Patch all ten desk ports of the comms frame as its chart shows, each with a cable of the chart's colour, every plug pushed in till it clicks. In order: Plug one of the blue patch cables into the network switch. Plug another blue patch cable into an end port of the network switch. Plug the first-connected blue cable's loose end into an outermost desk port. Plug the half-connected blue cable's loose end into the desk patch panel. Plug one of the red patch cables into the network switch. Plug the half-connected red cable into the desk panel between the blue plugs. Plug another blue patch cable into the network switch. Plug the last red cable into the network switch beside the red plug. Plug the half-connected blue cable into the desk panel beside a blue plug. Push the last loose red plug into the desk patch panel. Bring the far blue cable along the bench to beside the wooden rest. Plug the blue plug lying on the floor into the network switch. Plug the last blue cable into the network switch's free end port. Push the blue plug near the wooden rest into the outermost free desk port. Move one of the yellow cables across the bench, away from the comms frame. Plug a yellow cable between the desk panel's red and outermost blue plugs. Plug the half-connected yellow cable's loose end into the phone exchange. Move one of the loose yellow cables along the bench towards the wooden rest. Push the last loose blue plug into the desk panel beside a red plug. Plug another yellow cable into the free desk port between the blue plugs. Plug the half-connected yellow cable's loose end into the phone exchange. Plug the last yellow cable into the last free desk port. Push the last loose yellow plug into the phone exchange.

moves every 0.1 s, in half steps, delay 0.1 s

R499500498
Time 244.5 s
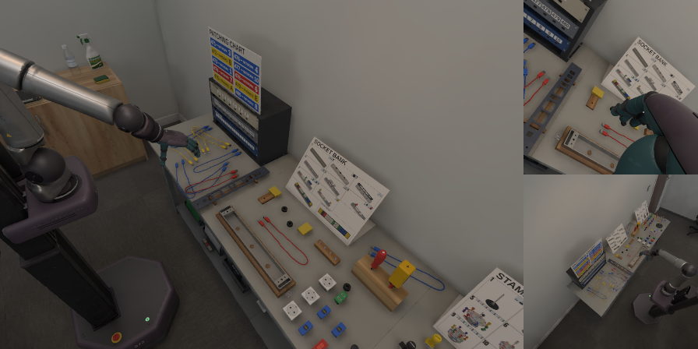C545 R430658438500600500583500556096t515488623i521606624m504606625r487607622l472604602e333563416

B505500500
B516500500
B533499500
R506502505 B547499500
B556499500
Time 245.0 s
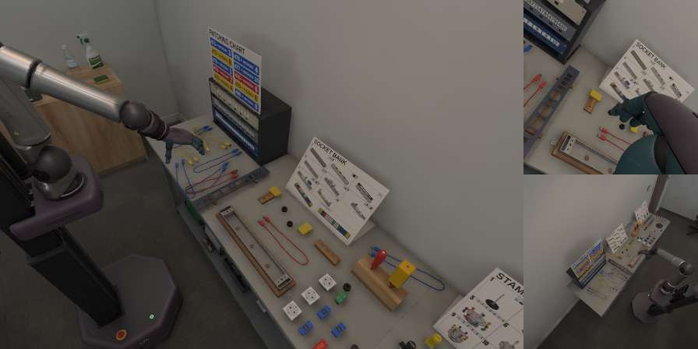C545 R436657442500600500583500556096t515488623i521606624m504606625r487607622l472604602e338563419

B558499500
B554499500
B545500500
B531500500
B515500500
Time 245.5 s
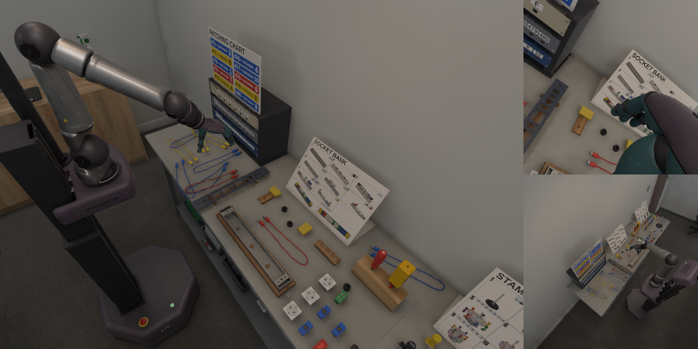C545 R460658458500600500583500556096t515488623i521606624m504606625r487607622l472604602e361563434

hold
hold
hold
hold
hold
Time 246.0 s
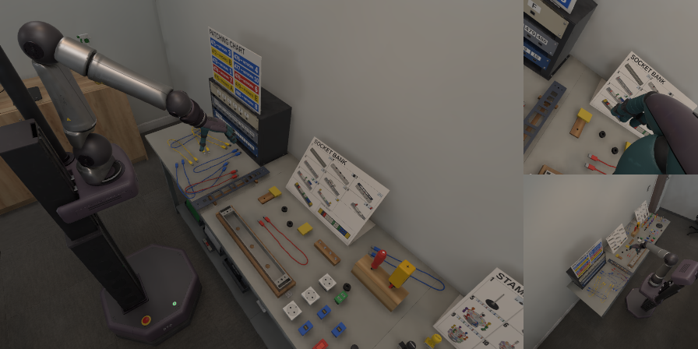C545 R461657458500600500583500556096t515488623i521606624m504606625r487607622l472604602e363562436

hold
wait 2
Rm500499500
Ri498500500m500488501r500494501l500499500
Ri496500500m500457488r500467498l502482507
Ri495500500m502443464r502439474l505451500
